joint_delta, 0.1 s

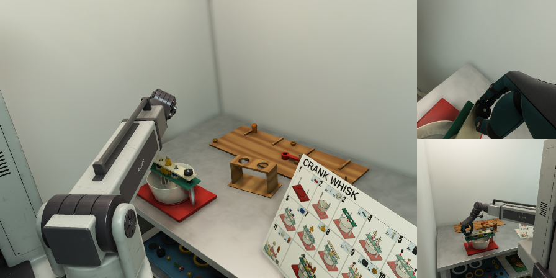R joints -48 92 77 32 -72 -61, 381 517 1010, 0 -1 -100, -24 97 -1, 25, tips 14 24 122, 24 63 123, 7 65 123, -9 32 78, -18 32 70. Torso joints 696. Base. Camera -40 -710 1701, 42 78 -47, 84 -52 -11

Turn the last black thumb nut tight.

R464502460361629806483t503518495i499496499m499493497r500499496l501499496 B500500500
